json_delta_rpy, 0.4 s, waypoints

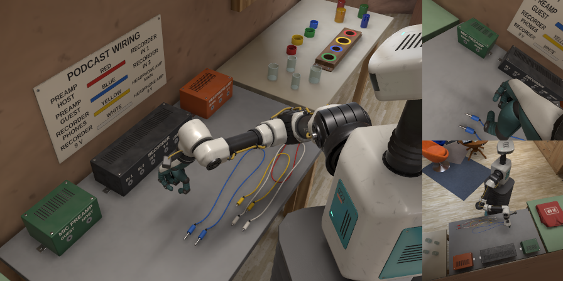R 360 -379 165, -13 29 -95, 71 -64 -30, 12, tips 17 28 106, 18 66 108, 6 43 74, -10 40 66, -21 39 59. Base. Camera 380 432 1106, -11 -73 -67, -99 15 0

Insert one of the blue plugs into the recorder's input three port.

{"arm": {"position": {"x": -83.1, "y": 27.8, "z": -126.8}, "rotation": {"roll": 3.1, "pitch": -24.7, "yaw": -0.7}, "grip": 0.13, "thumb": {"thumb_x": 0.0, "thumb_y": -0.1, "thumb_z": 0.0}, "index": {"index_x": -0.3, "index_y": 0.0, "index_z": -0.6}, "middle": {"middle_x": 0.0, "middle_y": 0.1, "middle_z": 0.0}, "ring": {"ring_x": -0.1, "ring_y": 0.2, "ring_z": 0.3}, "little": {"little_x": 0.3, "little_y": 0.0, "little_z": 0.0}}}
